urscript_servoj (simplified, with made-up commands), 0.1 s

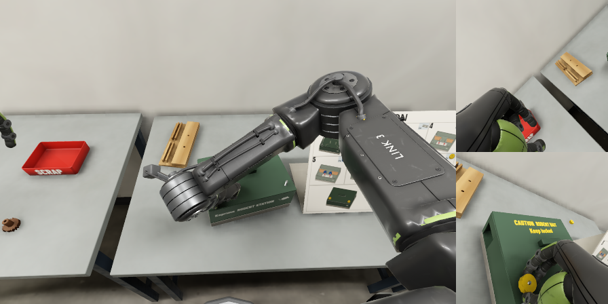R joints 88 10 -110 116 60 -106 150, 379 -41 116, 1 0 -100, 75 -66 1, 15, tips 11 31 123, 25 63 124, 5 60 122, -10 43 56, -22 42 51. L joints 110 81 -90 117 91 -71 17, 433 331 334, 0 1 -100, -94 34 0, 11, tips 15 -29 124, 15 -65 126, 6 -44 74, -10 -40 66, -21 -39 59. Torso joints 462. Base. Camera 97 -14 627, 64 -13 -76, -20 -98 0
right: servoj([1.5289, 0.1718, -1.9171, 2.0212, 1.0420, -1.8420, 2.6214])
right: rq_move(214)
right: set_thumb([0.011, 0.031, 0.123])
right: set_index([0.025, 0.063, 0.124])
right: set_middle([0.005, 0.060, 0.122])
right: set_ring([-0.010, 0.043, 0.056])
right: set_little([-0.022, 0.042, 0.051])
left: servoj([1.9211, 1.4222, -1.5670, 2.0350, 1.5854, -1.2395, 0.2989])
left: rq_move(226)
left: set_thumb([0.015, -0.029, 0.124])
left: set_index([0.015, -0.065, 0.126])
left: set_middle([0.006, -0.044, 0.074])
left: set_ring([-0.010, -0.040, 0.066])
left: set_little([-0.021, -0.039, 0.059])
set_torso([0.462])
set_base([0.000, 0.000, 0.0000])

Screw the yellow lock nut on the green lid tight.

right: servoj([1.4909, 0.1442, -1.8685, 1.9346, 1.1182, -1.9148, 2.7282])
right: rq_move(253)
right: set_thumb([0.030, 0.061, 0.109])
right: set_index([0.021, 0.045, 0.117])
right: set_middle([0.005, 0.054, 0.119])
right: set_ring([-0.011, 0.043, 0.055])
left: servoj([1.9199, 1.4205, -1.5679, 2.0324, 1.5851, -1.2385, 0.2981])
left: rq_move(227)
left: set_thumb([0.015, -0.028, 0.124])
left: set_middle([0.006, -0.043, 0.074])
left: set_little([-0.021, -0.039, 0.058])
set_base([0.000, 0.000, 0.0001])
